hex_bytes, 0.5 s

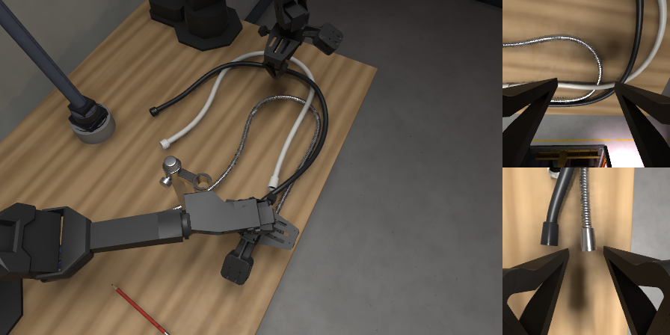R 38 735 263, 17 95 24, 90 -5 -43, 40. L 81 619 613, 3 100 5, 44 -6 90, 66. Camera 781, 1 87 49, 100 -1 0

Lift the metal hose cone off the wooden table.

80D8208227E97FF816772800800800800800800000
